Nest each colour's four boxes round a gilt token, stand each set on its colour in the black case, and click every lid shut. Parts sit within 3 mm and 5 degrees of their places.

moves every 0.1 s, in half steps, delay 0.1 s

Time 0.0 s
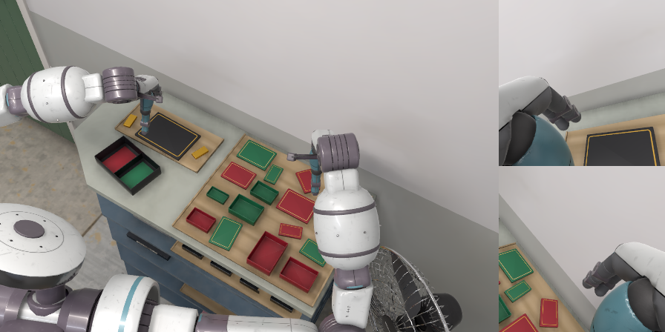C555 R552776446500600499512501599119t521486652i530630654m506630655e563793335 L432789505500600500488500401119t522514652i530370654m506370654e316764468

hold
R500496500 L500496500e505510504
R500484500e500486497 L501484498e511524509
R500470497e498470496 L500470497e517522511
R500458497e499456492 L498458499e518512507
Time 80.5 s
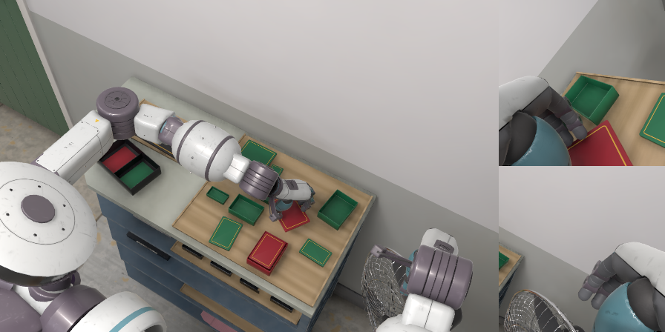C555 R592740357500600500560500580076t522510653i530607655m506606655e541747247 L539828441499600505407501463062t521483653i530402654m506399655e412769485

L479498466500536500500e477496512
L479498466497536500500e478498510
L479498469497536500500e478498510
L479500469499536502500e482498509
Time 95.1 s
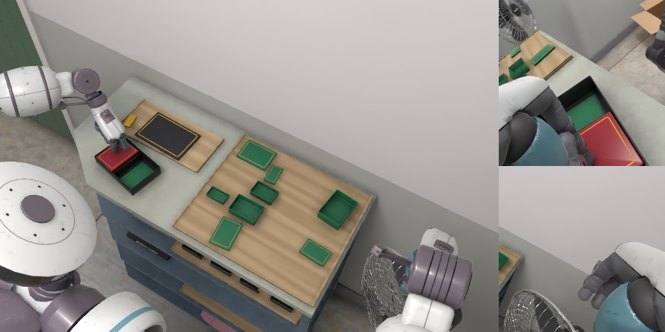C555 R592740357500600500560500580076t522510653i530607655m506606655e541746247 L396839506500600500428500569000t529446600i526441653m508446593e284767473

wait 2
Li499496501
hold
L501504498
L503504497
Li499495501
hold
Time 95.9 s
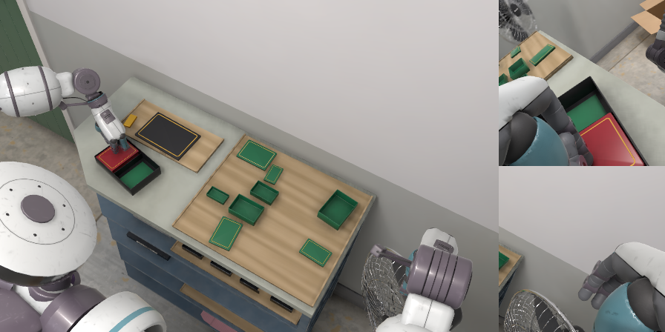C555 R592740357500600500560500580076t522510653i530607655m506606655e541746247 L396839505500600500428500569000t529446600i526441653m508446593e285768473

hold
L501504498i499494502
hold
L503504500i499495502
hold
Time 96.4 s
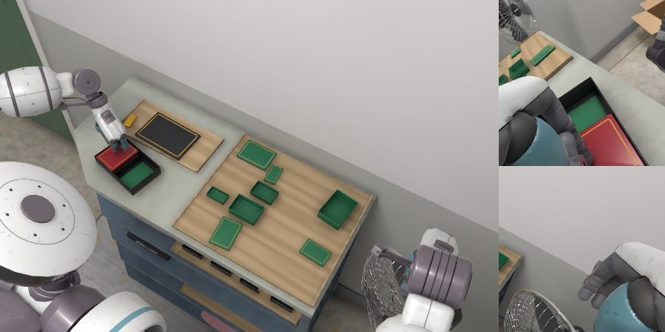C555 R592740357500600500560500580076t522510653i530607655m506606655e541746247 L397839505500600500428500569000t529446600i526440654m508446593e285768473

Li499496501
Li499497501
Li499496501
L500506500
L501506498i499497501
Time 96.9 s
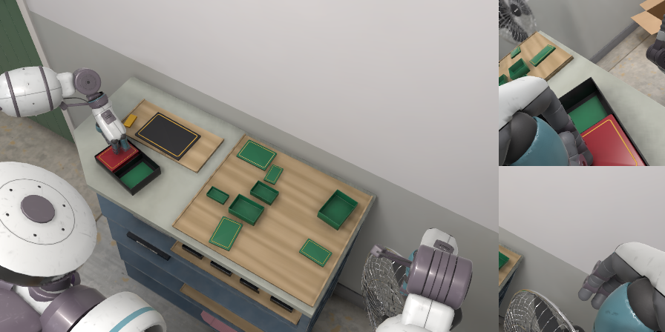C555 R592740357500600500560500580076t522510653i530607655m506606655e541746247 L397839505500600500428500569000t529446600i526440653m508446593e285768473

hold
hold
Li499497501
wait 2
L500504500
L501504498
Li499497501
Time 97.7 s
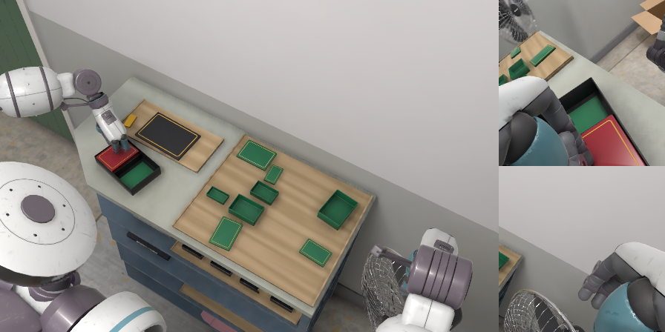C555 R592740357500600500560500580076t522510653i530607655m506606655e541746247 L397839505500600500428500569000t529446600i526442653m508446593e285768473

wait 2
L500504500
L501504498
hold
Li499497501
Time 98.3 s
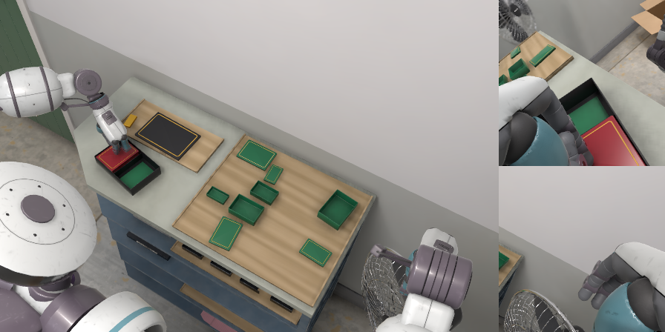C555 R592740357500600500560500580076t522510653i530607655m506606655e541746247 L398839504500600500428500569000t529446600i526442653m508446593e285768473

L500504500
Li500498500
Li500499500
L500504500i500498501
L500504500i499498501
L500504500i500499500
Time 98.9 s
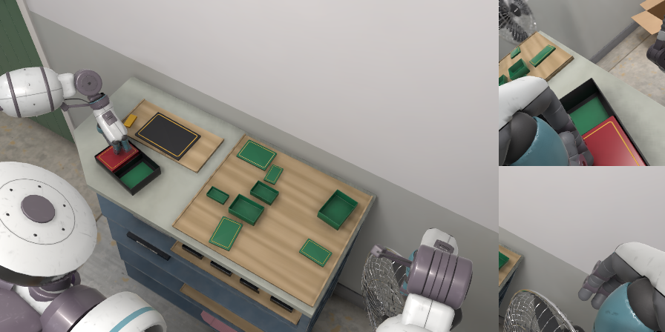C555 R592740357500600500560500580076t522510653i530607655m506606655e541746247 L398839504500600500428500569000t529446600i527443652m508446593e285768473

Li500501500
hold
Li500501499
Li500499500
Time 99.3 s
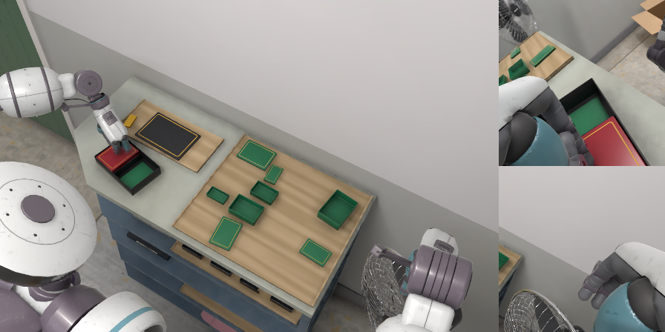C555 R592740357500600500560500580076t522510653i530607655m506606655e541746247 L398839504500600500428500569000t529446600i527444652m508446593e285768473

L500502500i500498500
L501502498
hold
Li499496501
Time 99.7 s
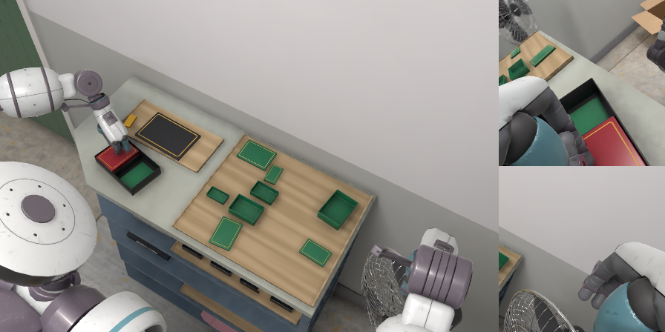C555 R592740357500600500560500580076t522510653i530607655m506606655e541746247 L398839504500600500428500569000t529446600i527445651m508446593e285768473

Li499497501
hold
L500500500i500503499
L500492500i499499501
L500484500i501505498
L500486500i499498501
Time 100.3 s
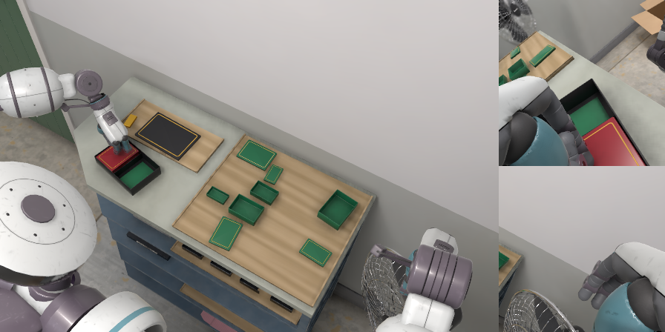C555 R592740357500600500560500580076t522510653i530607655m506606655e541746247 L398838504500600500428500569000t529446600i527444652m508446593e285768473

Li499496502
Li499494503
hold
hold
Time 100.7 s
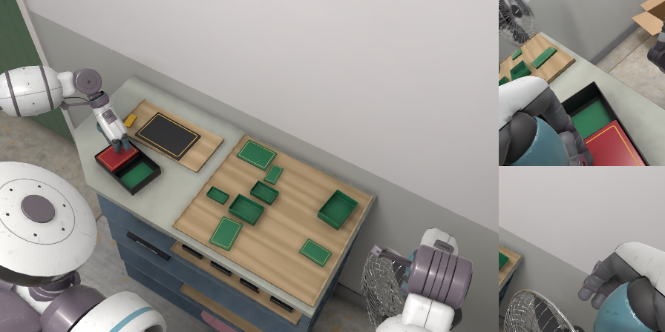C555 R592740357500600500560500580076t522510653i530607655m506606655e541746247 L398837504500600500428500569000t529446600i526440654m508446593e285767473

L500492500
L500482500
L500478500
L500482500
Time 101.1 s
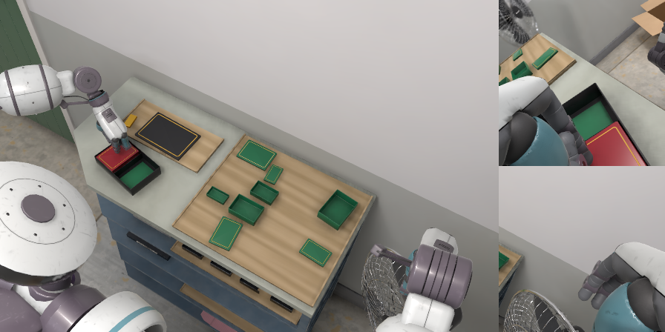C555 R592740357500600500560500580076t522510653i530607655m506606655e541746247 L398835504500600500428500569000t529446600i526440654m508446593e285767473

L500490500
hold
hold
hold
Lt500499506i499490502m500500505
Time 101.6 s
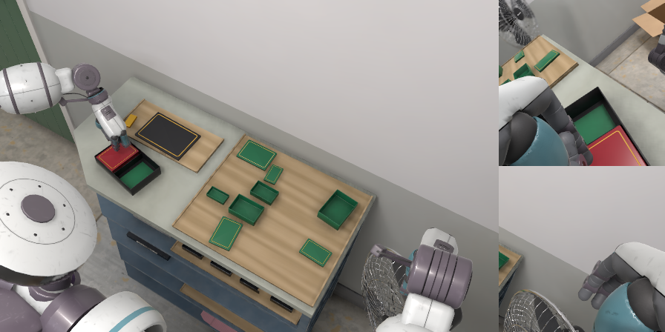C555 R592740357500600500560500580076t522510653i530607655m506606655e541746247 L398833504500600500428500569000t529446600i526440654m508446593e285767473

Lt497510535i499469505m499495525
Lt493539552i498450503m498467551
Lt492561541i503441497m498437552
Lt496553517i505459495m499440531
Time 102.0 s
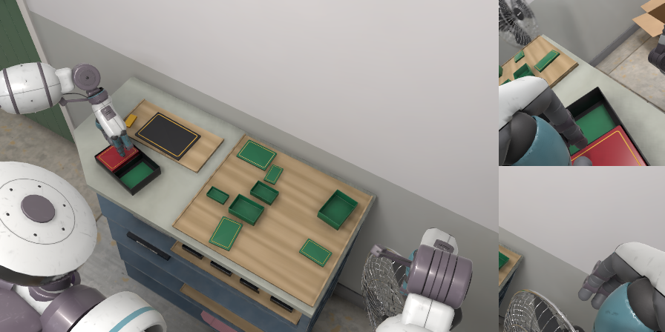C555 R592740357500600500560500580076t522510653i530607655m506606655e541746247 L398833504500600500428500569059t523482652i525392658m506413647e285767473

Lt499531500i504481496m500463508
Lt500512498i502492498m500482500
Lt500505499m500490500
hold
